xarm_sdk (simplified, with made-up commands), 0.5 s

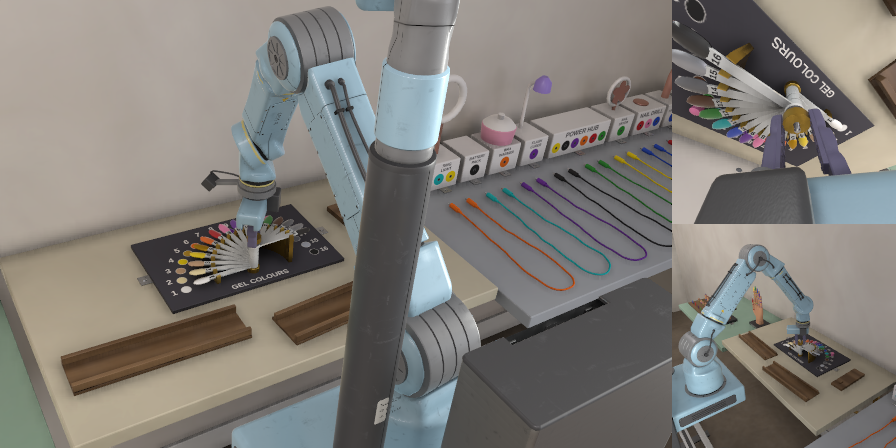R 559 -16 888, 0 0 -100, -79 61 0, 25. Base. Camera -444 513 1679, 68 -48 -56, -53 -84 8
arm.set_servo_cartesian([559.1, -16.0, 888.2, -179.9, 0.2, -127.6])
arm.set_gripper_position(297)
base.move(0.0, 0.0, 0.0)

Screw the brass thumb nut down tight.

arm.set_servo_cartesian([547.5, -20.9, 887.1, -180.7, 0.2, -186.3])
arm.set_gripper_position(3)
